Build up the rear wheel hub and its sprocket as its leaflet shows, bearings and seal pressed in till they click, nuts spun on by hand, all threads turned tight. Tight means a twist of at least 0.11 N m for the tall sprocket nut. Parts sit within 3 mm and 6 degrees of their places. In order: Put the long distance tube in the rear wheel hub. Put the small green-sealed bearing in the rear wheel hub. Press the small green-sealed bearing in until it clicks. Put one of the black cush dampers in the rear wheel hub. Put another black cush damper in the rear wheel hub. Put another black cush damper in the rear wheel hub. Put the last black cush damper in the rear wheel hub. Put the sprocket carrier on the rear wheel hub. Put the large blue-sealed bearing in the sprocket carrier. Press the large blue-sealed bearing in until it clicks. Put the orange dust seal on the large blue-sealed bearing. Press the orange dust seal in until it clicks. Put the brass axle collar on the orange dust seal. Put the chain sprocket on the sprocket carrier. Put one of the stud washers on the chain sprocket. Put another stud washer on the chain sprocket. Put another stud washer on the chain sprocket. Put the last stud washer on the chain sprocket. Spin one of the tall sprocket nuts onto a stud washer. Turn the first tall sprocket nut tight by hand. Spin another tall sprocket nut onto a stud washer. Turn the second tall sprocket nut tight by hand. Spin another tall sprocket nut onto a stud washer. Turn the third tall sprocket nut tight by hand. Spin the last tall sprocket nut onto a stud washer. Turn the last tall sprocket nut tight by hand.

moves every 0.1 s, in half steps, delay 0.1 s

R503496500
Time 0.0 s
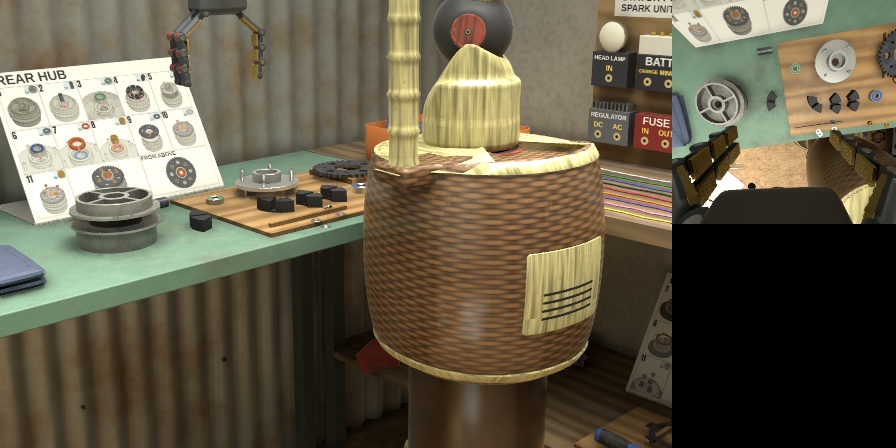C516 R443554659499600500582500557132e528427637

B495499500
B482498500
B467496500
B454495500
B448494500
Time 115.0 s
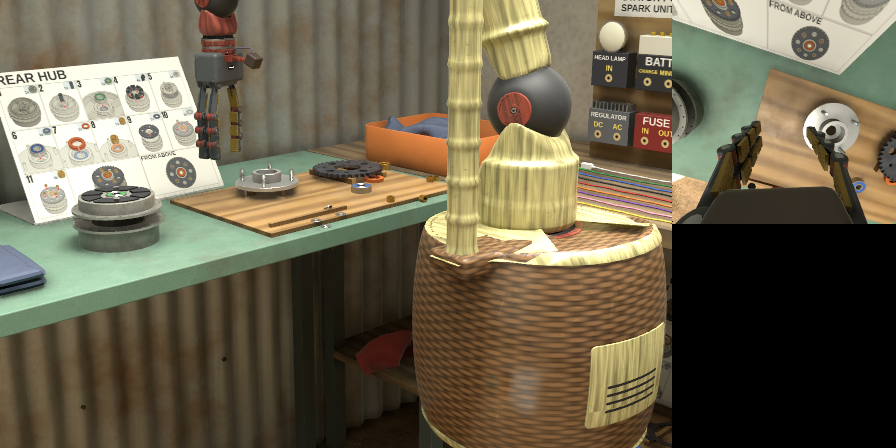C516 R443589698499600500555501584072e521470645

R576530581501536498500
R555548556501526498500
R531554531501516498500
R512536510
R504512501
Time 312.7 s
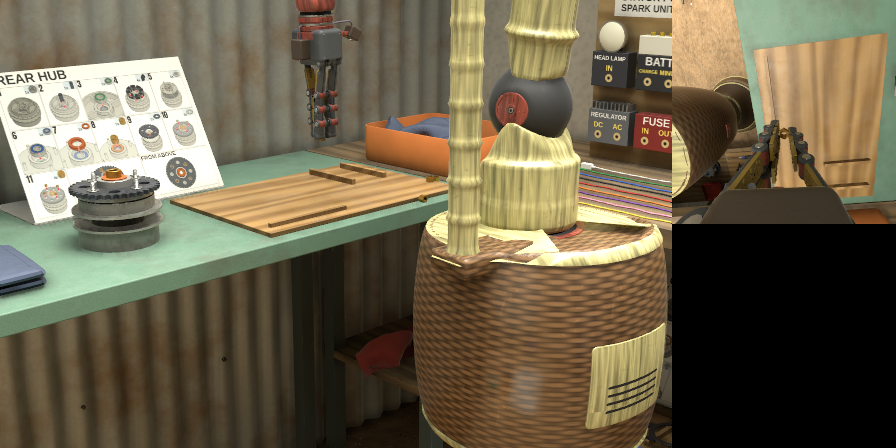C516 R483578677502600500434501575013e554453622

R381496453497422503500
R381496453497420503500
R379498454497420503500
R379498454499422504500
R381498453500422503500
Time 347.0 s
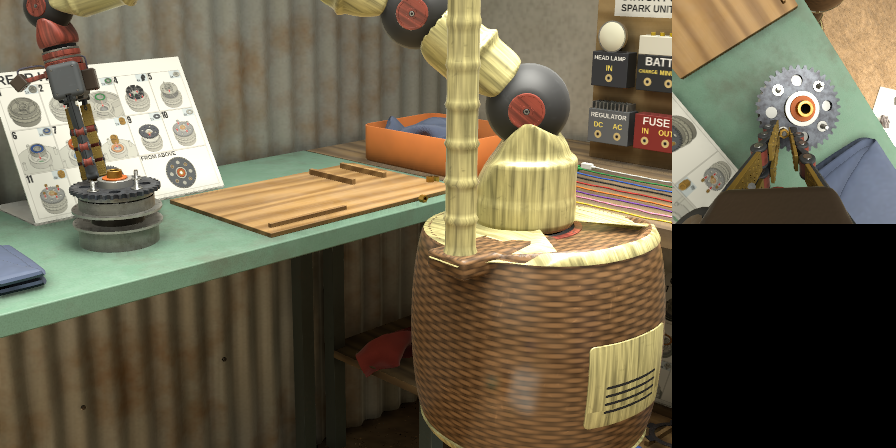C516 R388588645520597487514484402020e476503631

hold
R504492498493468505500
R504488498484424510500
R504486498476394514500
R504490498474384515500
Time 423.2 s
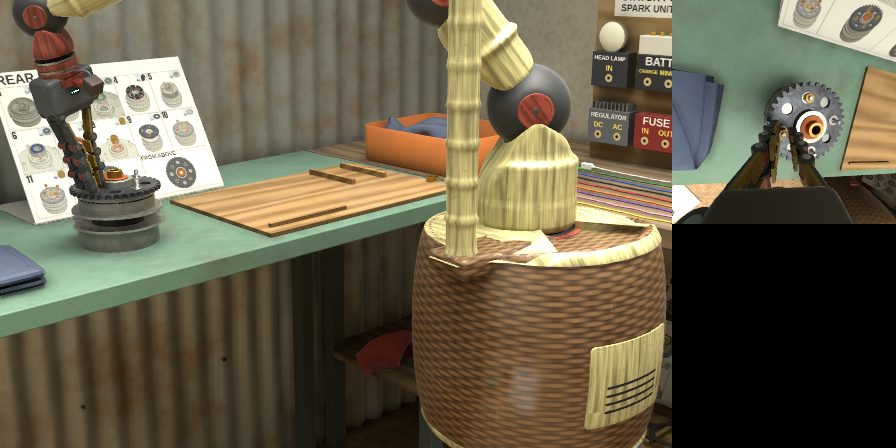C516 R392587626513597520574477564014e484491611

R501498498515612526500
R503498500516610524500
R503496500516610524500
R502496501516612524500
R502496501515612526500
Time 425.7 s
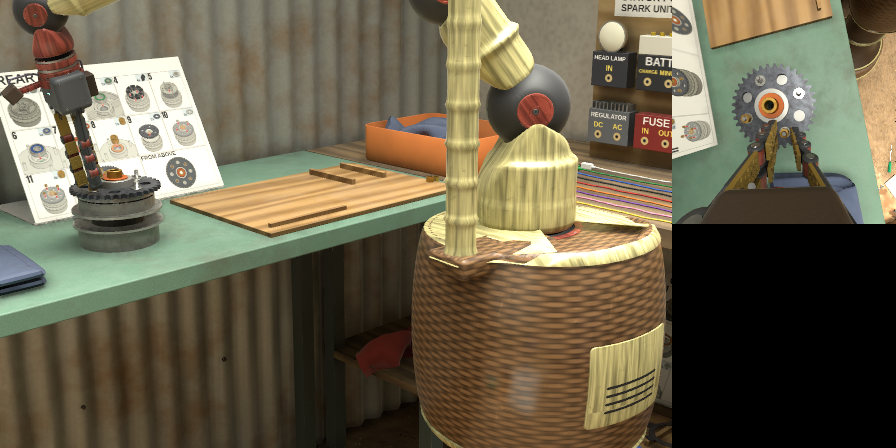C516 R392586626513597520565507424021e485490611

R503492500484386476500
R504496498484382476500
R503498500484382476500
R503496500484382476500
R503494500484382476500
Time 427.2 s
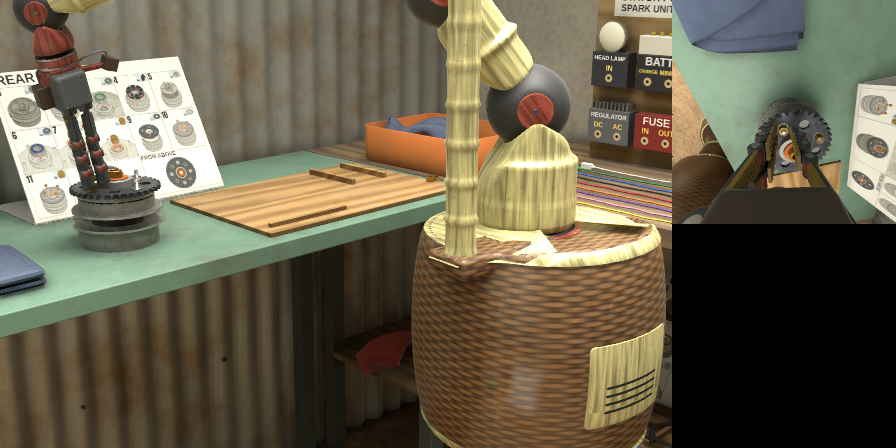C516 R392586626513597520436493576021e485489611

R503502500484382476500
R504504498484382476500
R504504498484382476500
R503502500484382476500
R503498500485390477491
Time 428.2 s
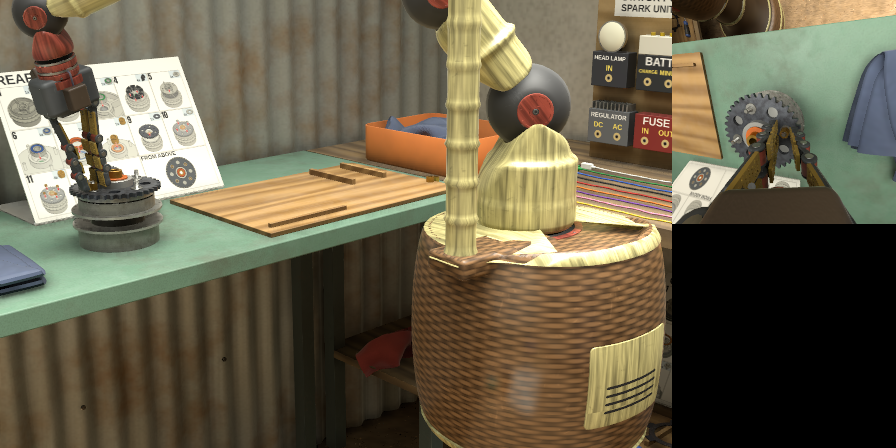C516 R392588626513597520429523434015e484489611

R504496501500508503500
R504496501507546511500
R504496501513588519496
R504496501515612523500
R504496501516618524500
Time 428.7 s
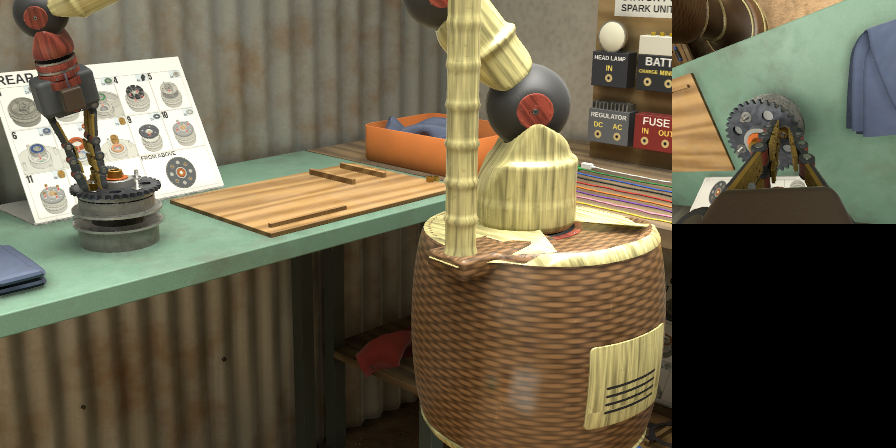C516 R392588626513597520406518470014e484489611

R504496501516618524500
R506496499516618524500
R504496498516618524500
R504496498516618524500
R503496500516616524500
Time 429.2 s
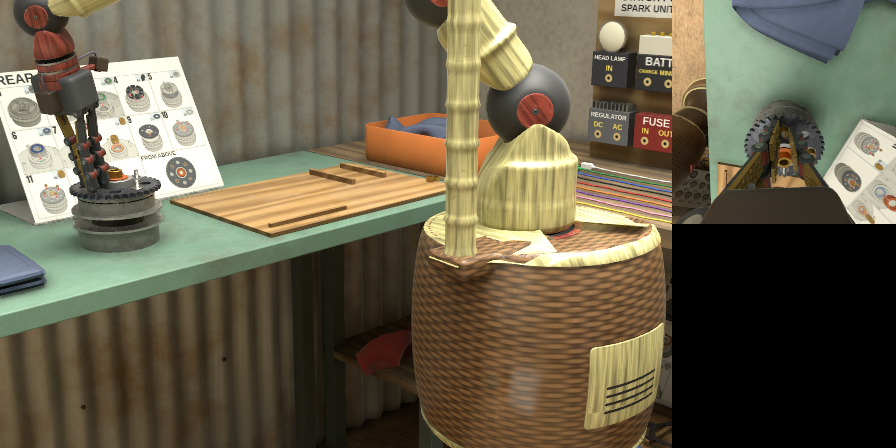C516 R392588626513597520428496569014e484490611

R503496500516616524500
R503496500515616526500
R503496500515618526500
R503496500518618525500
R503496500516616524500
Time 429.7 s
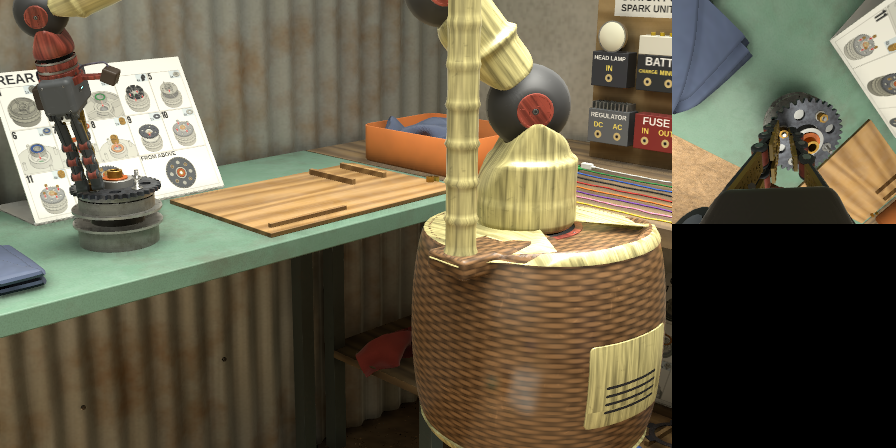C516 R392588626513597519526478594014e484490611

R503496500516616524500
R503496500515618526500
R503496500518618525500
R503496500518616525500
R503496500516616524500
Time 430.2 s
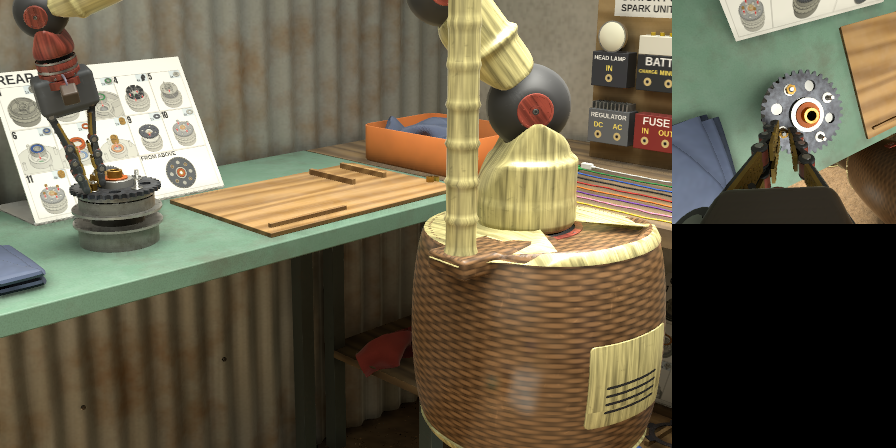C516 R392588626513597520594481530014e484490611

R503496500515616526500
R503496500515618526500
R503496500518618525500
R503494500518616525500
R503494500516608524500
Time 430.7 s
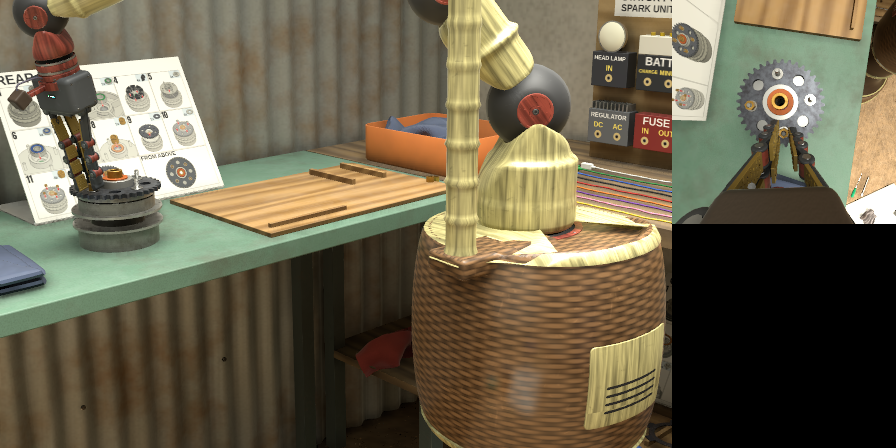C516 R392588626513597520565506425014e484491611

R504494501510570516500
R503496500503530505500
hold
hold
R503496500502498501510
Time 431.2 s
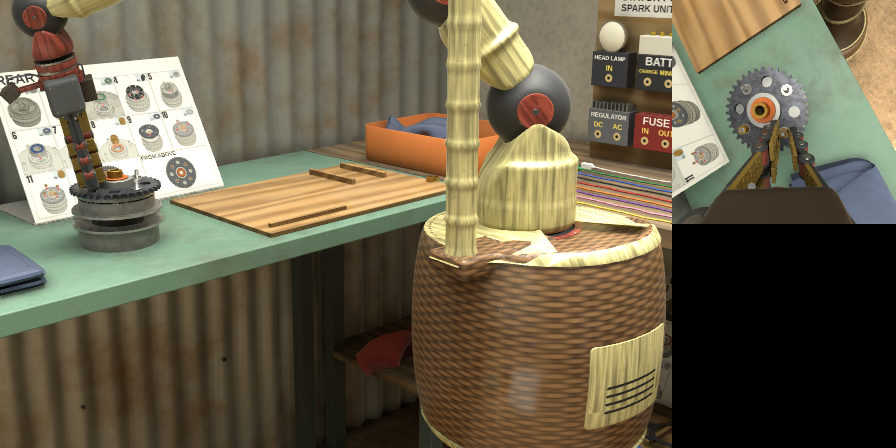C516 R392588626514597519528515405014e484491611

R503496500502498501507
hold
hold
hold
hold
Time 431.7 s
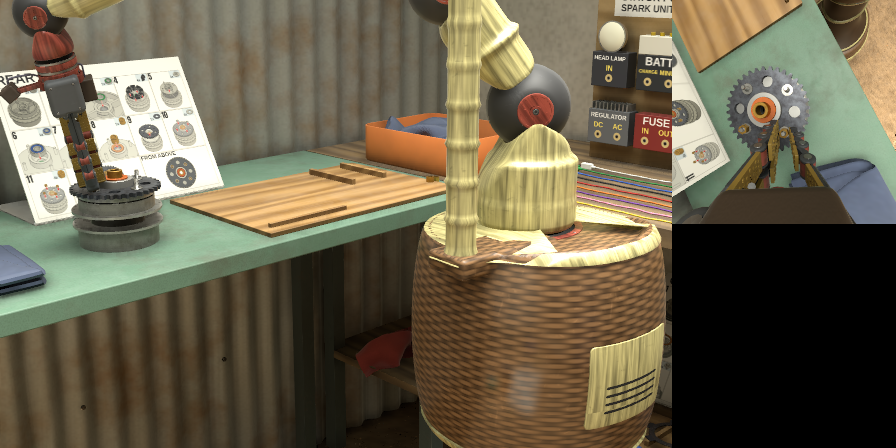C516 R392588626513597520529516406021e484491611

hold
hold
R504492501495466493500
R504488501492432488500
R503488500490418487500
R504492498492418485500
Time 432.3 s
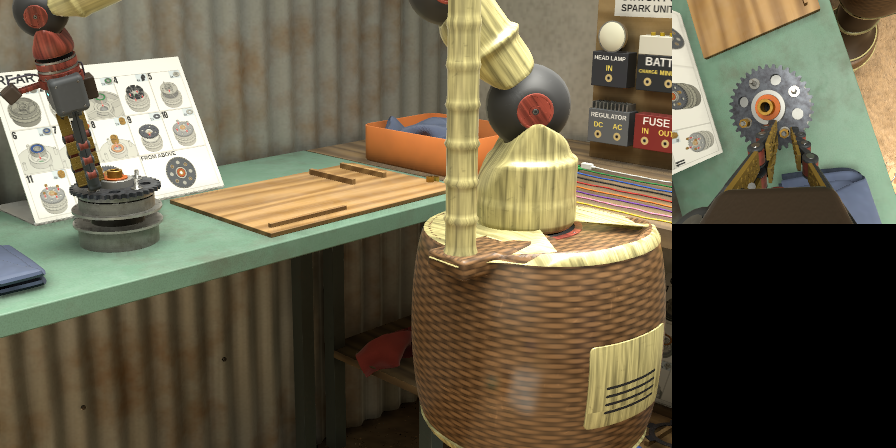C516 R392587626512597521557510418021e485490611

R504500498492416485500
R503504500492416485500
R503502500493418484500
R503498500494424485488
R504496498495450491500
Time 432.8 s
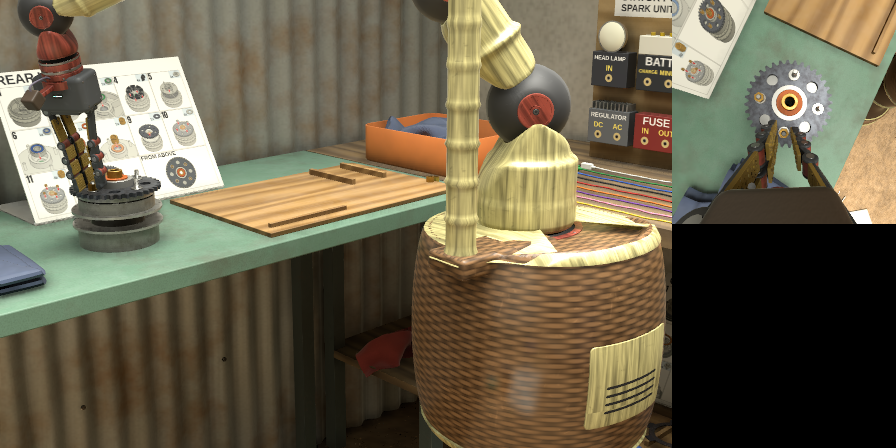C516 R392588626510597522597495478021e486489610

hold
hold
hold
hold
hold
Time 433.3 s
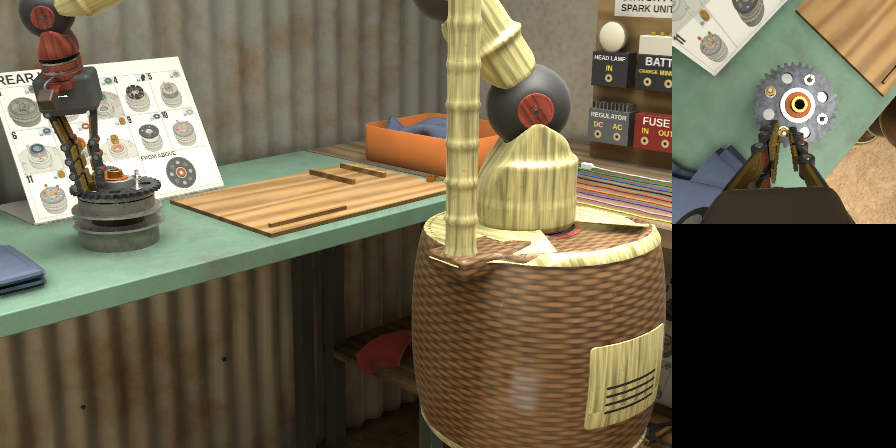C516 R392588626509597522599492493014e486488610

hold
R503496500502502501500
R503496500502518504500
R503496500504534508500
R503496500505542509490
R503496500505544509500
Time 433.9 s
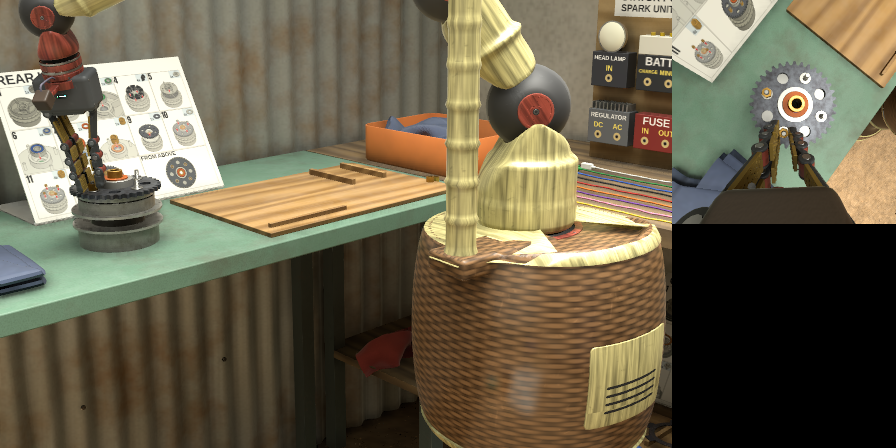C516 R392587626509597522597496477013e486488610

R503496500504546511500
R503496500504546511500
R503496500505544512500
R503496500505542509500
R503496500502526507500
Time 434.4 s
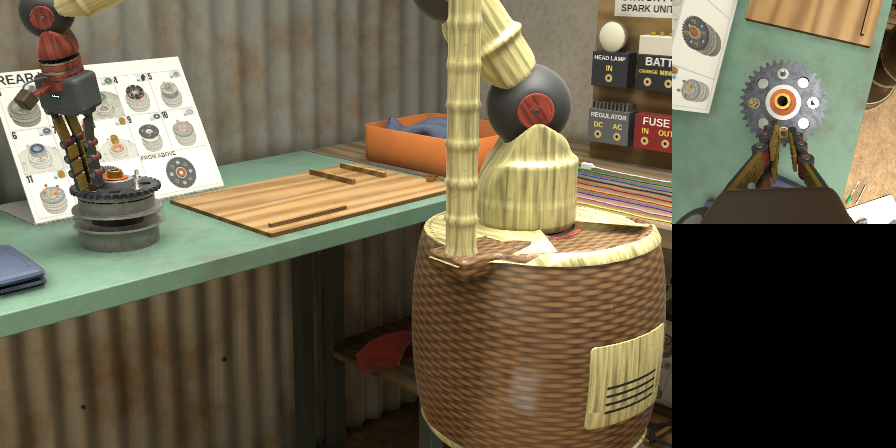C516 R392587626509597522581505441013e486489610

R503496500500510503500
hold
hold
R503498500502500501510
R503496500502500501508
hold
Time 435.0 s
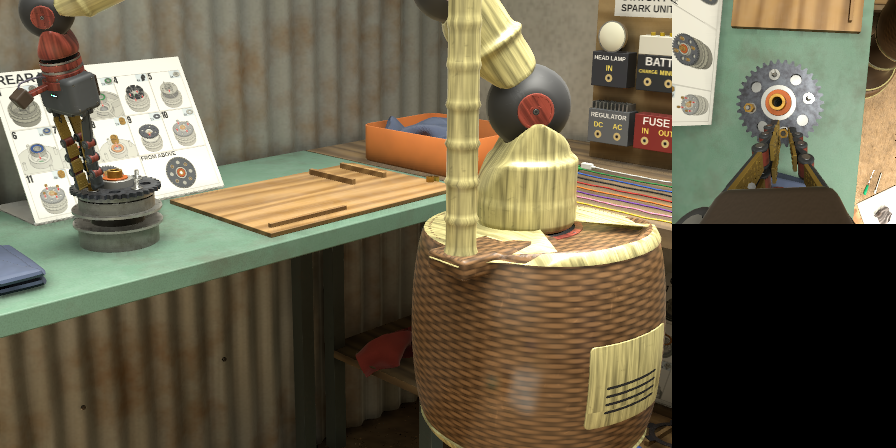C516 R392587626509597522576507435012e486489610

hold
hold
hold
R503496500
hold
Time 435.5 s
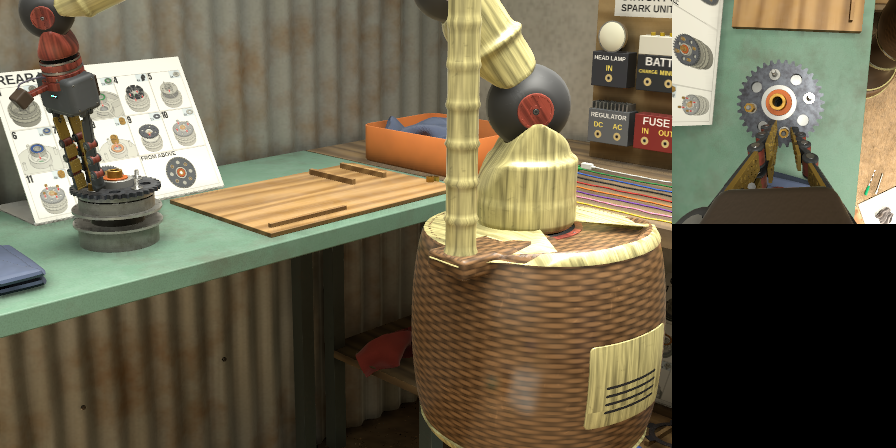C516 R392588626509597522576508435021e487489610

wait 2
R503492500493458489500
R503488500488416477500
R503486500485396474500
R503490500485394474500
R503494500485394474500
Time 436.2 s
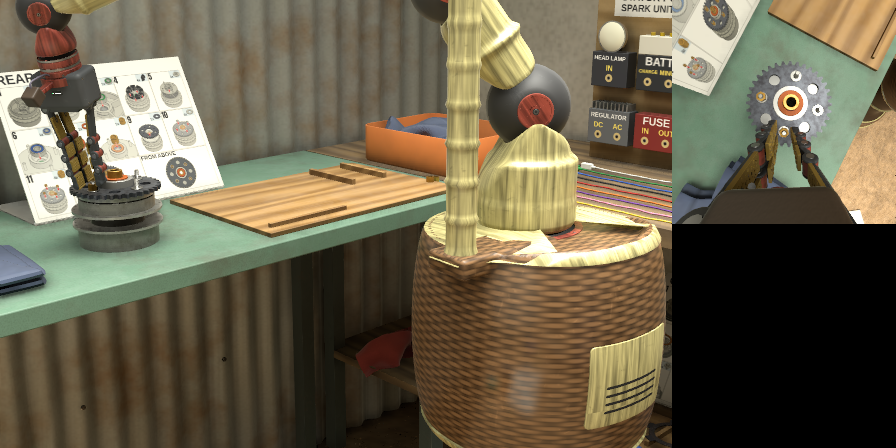C516 R392586626511597520597494477021e486489611

R503496500482394475500
R503496500482394475500
R503494500482394477500
R504496498482394477500
R503496500479396478500
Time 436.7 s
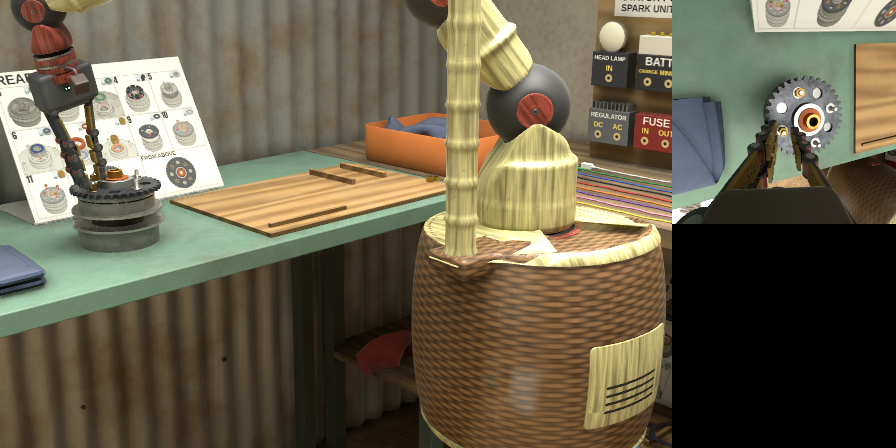C516 R392586626514597517564477574021e484491612

R503500500479396478500
R502502501478394479500
R504504501478394479500
R504502501477394481500
R503502500477394481500
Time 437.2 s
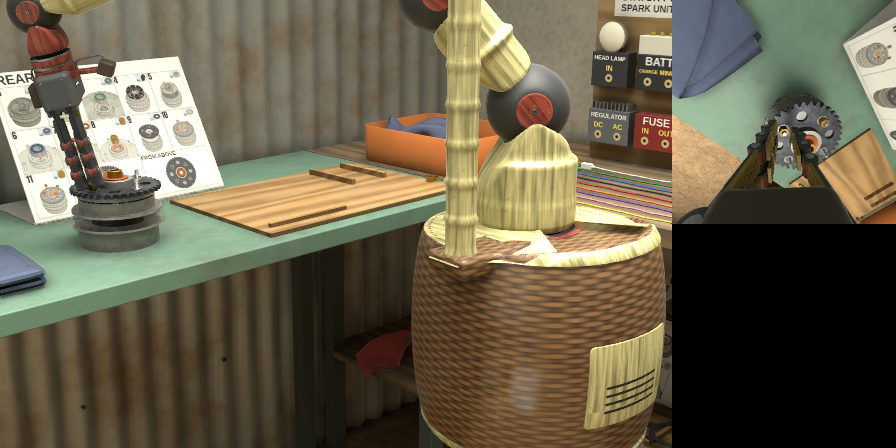C516 R391587626518597514473491596021e481493613

R503500500478402482487
R503498500486436488500
hold
hold
hold
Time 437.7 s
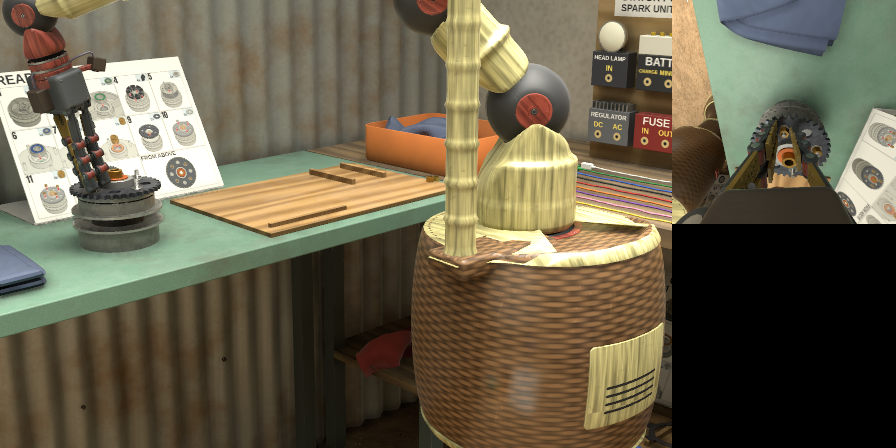C516 R391588626520597513425507566021e480494613

hold
hold
hold
hold
hold
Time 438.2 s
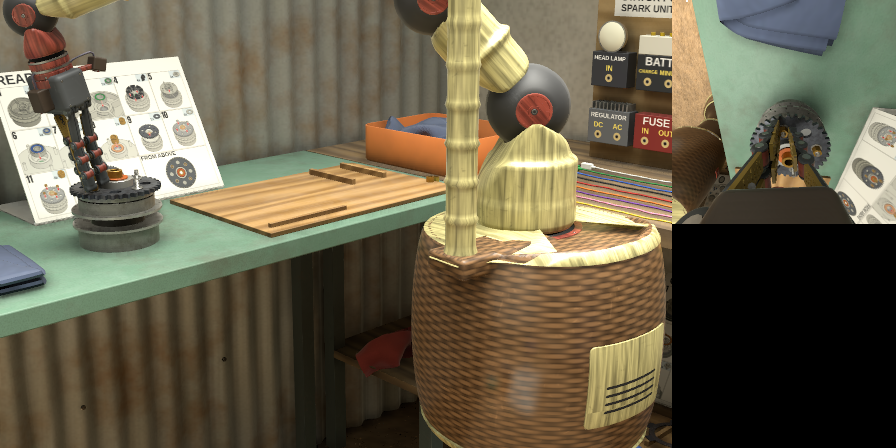C516 R391588627520597513426506566013e480494613

R503496500500504500500
R503496500503520503500
R503496500508538506500
R504496498509548508500
R504496498511550506500
R503496500511552506500
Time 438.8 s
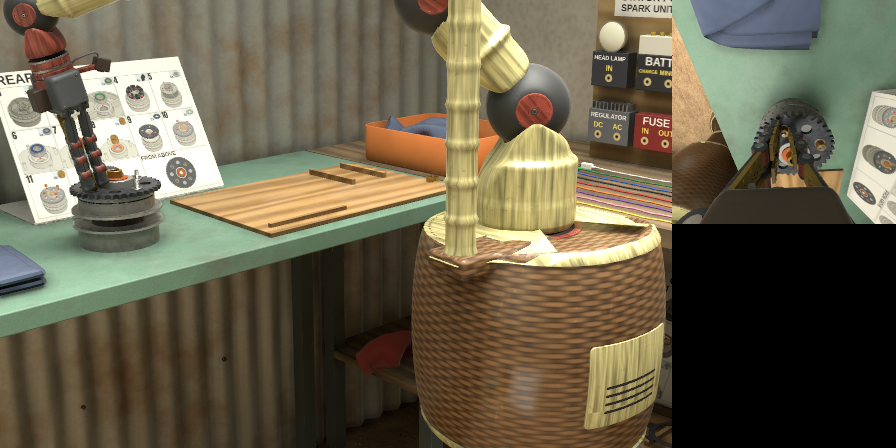C516 R391588627520597513446500584013e480494613

R503496500511548506500
R503496500506532505500
hold
hold
hold
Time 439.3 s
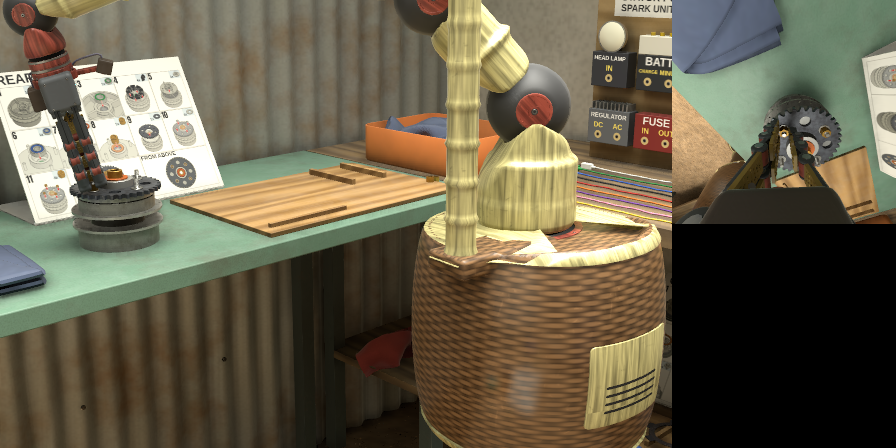C516 R391588627521597512470494595013e480495613

R503496500502500501510
R503496500502500501507
hold
hold
hold
hold
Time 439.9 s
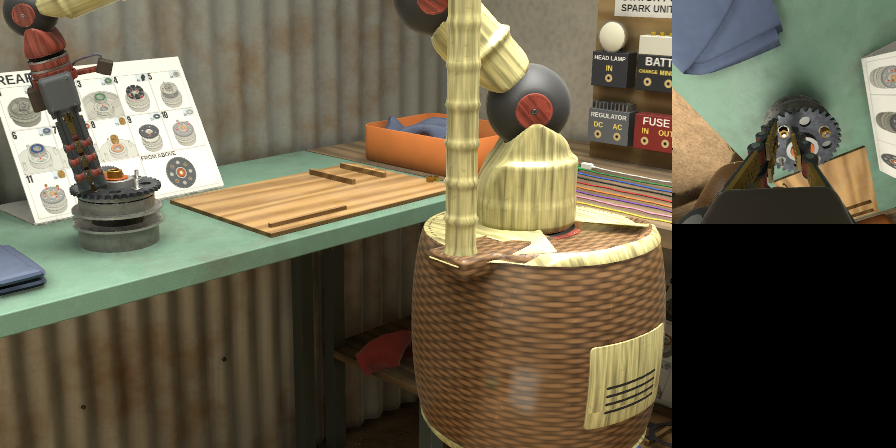C516 R391588627520597513470494595021e480494613

hold
hold
R503474500
R507452504500500500507
R533444520499500502500
R565458541499498502500
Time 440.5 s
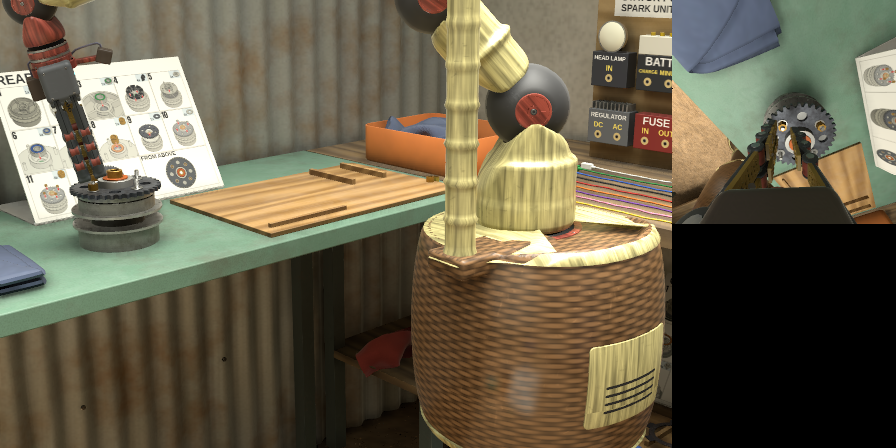C516 R393581628520597513470494595021e483490614

R589474561499496502500
R600484570497496503500
R606494573497496503500
R608496574497494503500
R606496573499494502500
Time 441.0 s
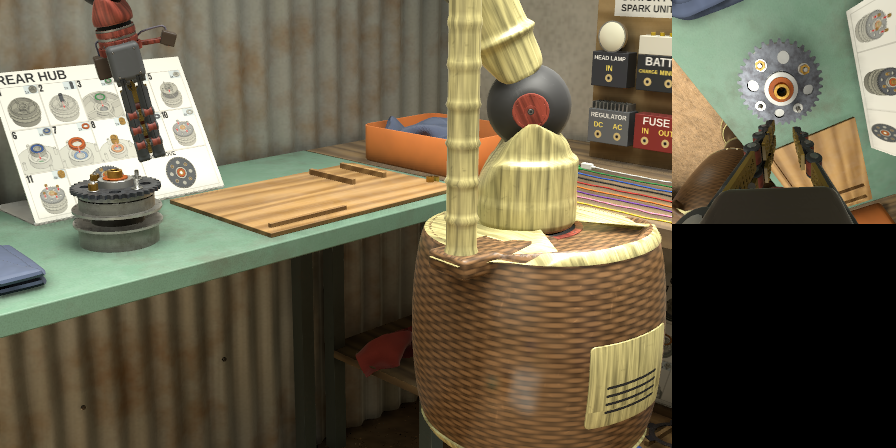C516 R419578646516598511467494594028e505472621

R606494573499494502500
R606494573499494502500
R609496572497494503500
R608496574496494502500
R608496574496494502500
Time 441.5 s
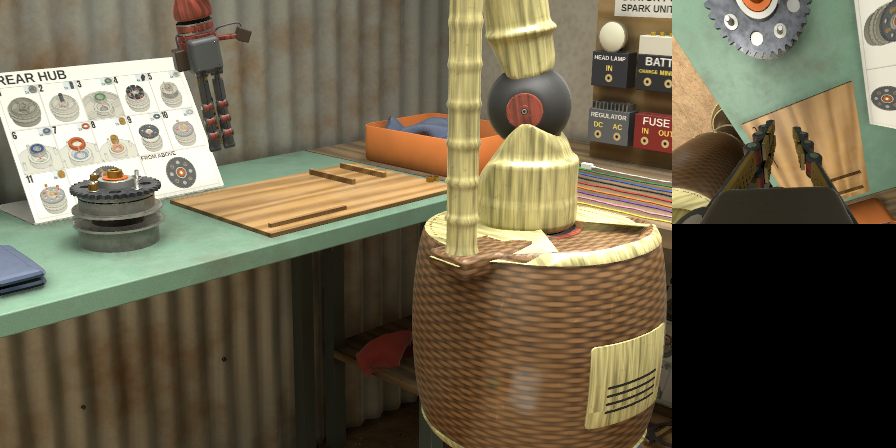C516 R446578665512599510462496592028e526462626

R606496573499494502500
R606496573499494502500
R606494573499494502500
R606496575497492503500
R606496575497492503500
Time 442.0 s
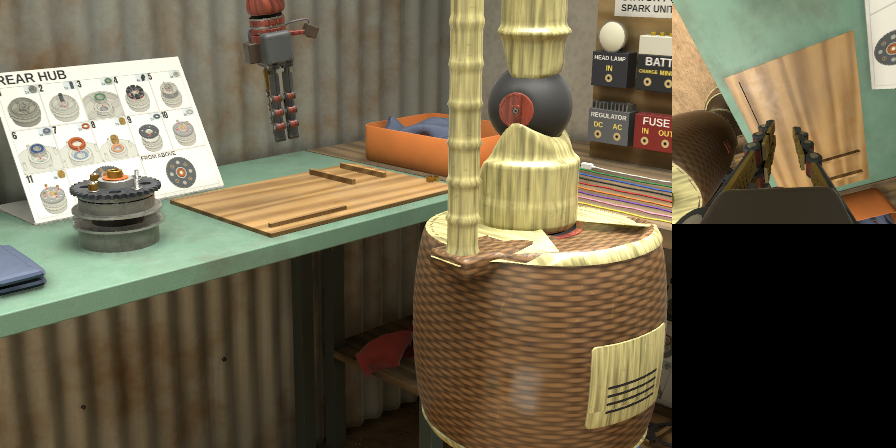C516 R473578684508599507456497590028e543457627

R608496574497494503500
R606496573499494502500
R605496574499494502500
R605496574497494500500
R606496575499494502500
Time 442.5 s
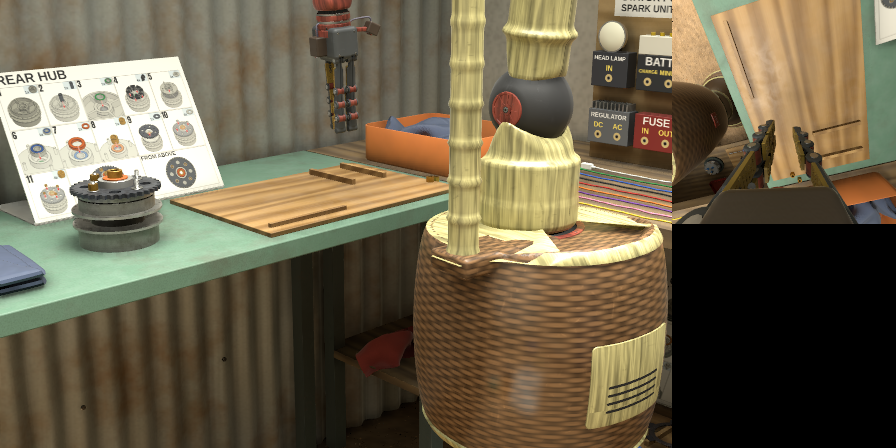C516 R498578700505600505452498588028e552456628

R606496575499492502500
R606496575499494502500
R606500575497494500500
R605510574497494500500
R594536568499494502500
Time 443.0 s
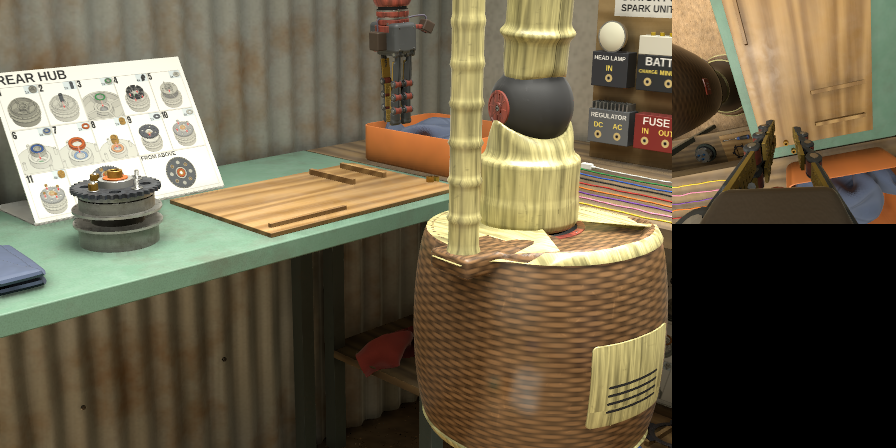C516 R528579721501600501446500584028e559456636

R582566558499494502500
R559590541
R536602525500496500500
R515594510
R505574504
